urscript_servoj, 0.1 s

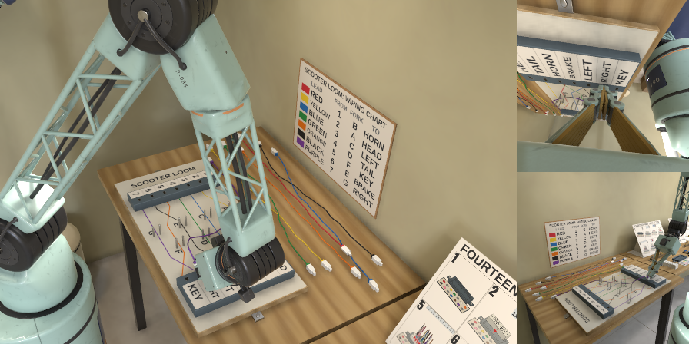R joints 47 31 137 36 52 11, 383 -146 79, 0 67 -74, -100 0 0, 0. Torso joints 17. Camera 28 -967 1029, 42 69 -59, 87 -49 4
servoj([0.8133, 0.5389, 2.3919, 0.6302, 0.9005, 0.1901])
rq_move(255)
set_torso([0.017])

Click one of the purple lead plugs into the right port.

servoj([0.8133, 0.5449, 2.3924, 0.6331, 0.8956, 0.1854])
